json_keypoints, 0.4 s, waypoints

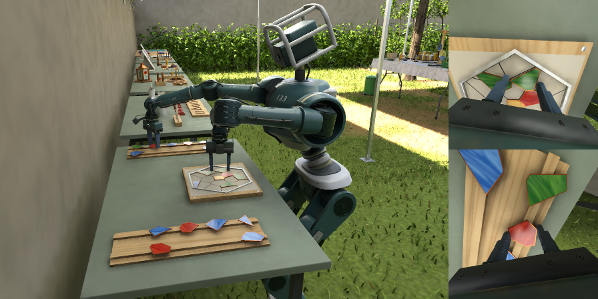R 587 -473 828, 0 -1 -100, 52 -85 1, 54. L 327 -73 835, 0 0 -100, -98 20 0, 58. Base. Camera 591 1256 1400, -20 -92 -34, -98 21 -1
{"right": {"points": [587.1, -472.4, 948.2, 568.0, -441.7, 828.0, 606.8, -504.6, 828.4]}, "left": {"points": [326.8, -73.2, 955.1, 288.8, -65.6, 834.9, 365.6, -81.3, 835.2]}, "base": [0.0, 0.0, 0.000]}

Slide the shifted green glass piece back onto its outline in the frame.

{"right": {"points": [587.3, -472.5, 947.9, 570.8, -446.0, 827.7, 604.4, -500.5, 828.1]}, "left": {"points": [309.4, -41.9, 962.9, 293.3, -38.7, 842.9, 325.5, -45.3, 842.9]}, "base": [-0.1, 0.1, 0.000]}
